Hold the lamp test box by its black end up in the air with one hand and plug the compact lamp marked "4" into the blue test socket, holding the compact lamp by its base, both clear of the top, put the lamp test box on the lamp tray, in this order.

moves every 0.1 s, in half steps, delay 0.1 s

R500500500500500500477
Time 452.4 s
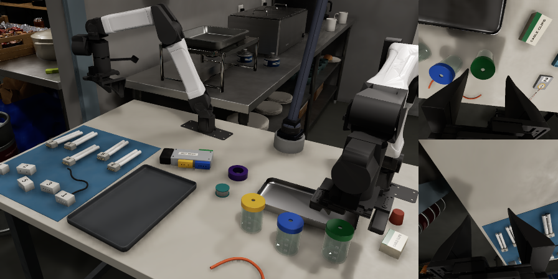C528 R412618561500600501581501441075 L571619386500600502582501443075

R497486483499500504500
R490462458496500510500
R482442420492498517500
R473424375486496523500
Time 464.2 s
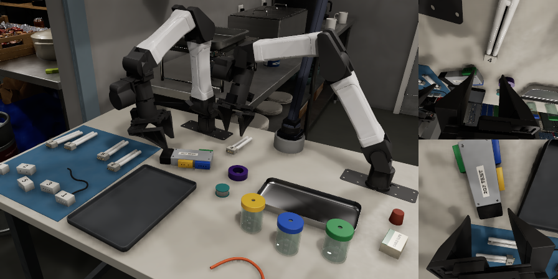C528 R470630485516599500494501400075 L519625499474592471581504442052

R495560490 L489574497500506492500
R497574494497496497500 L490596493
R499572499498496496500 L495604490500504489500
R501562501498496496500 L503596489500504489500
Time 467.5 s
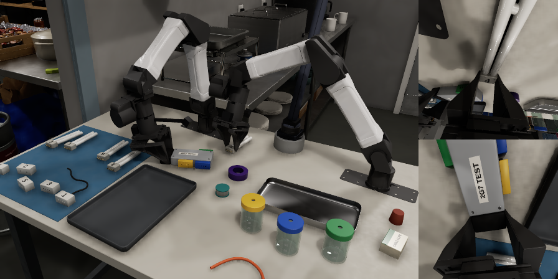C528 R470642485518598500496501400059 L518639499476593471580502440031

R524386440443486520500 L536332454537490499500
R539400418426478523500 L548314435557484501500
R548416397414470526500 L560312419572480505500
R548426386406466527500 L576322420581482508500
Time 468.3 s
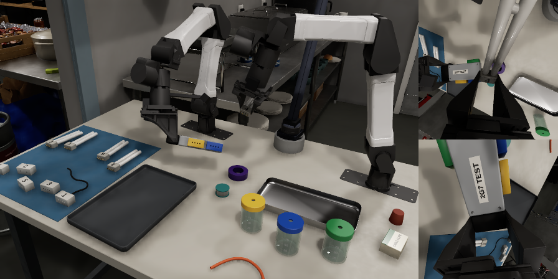C528 R477620467499585447519448417059 L528597478469594510587533463031

R569340392383452533500 L622350500576508539500
R581332414383450533500 L622362508572510543500
R589326438385448534500 L597398512560512538500
R595320458385448534500 L565438510547512528500
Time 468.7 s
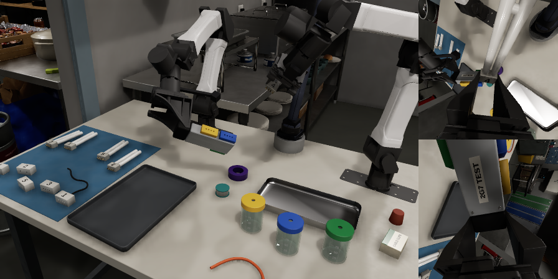C528 R485605453503553415542422453059 L544576472451579537579558481031

R603318479384446536500 L534468510534512516500
R612320498384446536500 L513486510523512511500
R614336517386446536500
R611354531389448536500
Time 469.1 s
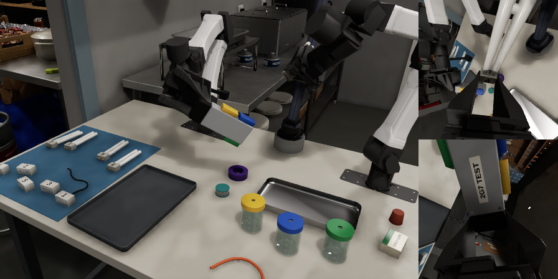C528 R497587448519512403558419501059 L552569472445566551573568490031

R599372544398454532500
R582392550410462528500 L499494504
R559416545430474522500
hold
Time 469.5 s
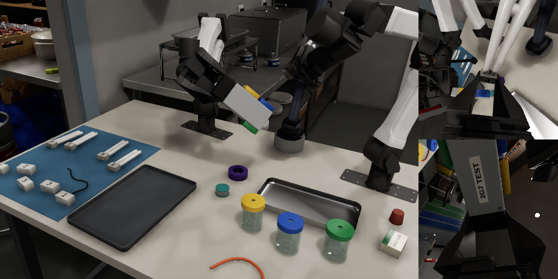C528 R511573451541478411563436545059 L552569473445564554571569490031

hold
R513470518479494505500 L499496501503502503500
hold
hold
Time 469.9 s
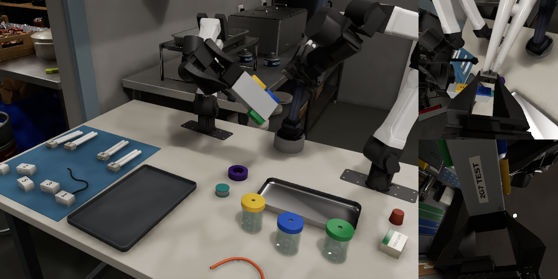C528 R515567454547465419563450559059 L552569473445564554571570490031

L490508496504502501500
L479518491506502500500
L468530481
L460540476507500498500
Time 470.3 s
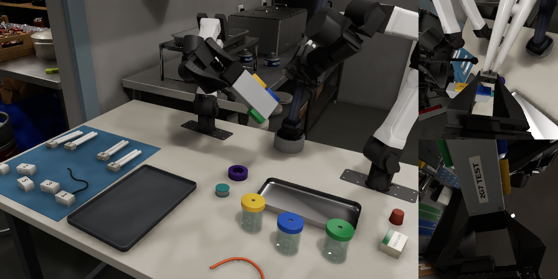C528 R515566455548464420563451560059 L552569473445564554571570490031

L458540471
L462536473506500503500
L467526474506502506500
L471522478
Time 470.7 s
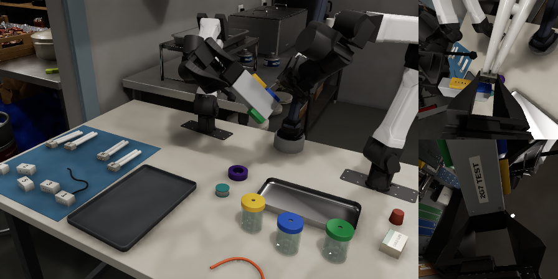C528 R515566455548464420563451560059 L547575469446564554573567493031

L478516485
hold
hold
hold
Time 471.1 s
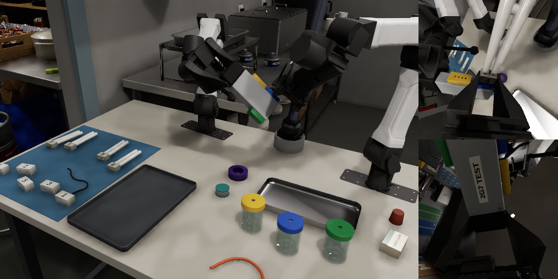C528 R515566455548464420563451560059 L543578466446564555573568493031

hold
R510478512490494499500 L491506492499498501500
R518464522487490499500 L485512483493494499500
R531454535486480498500 L477522470486490500500
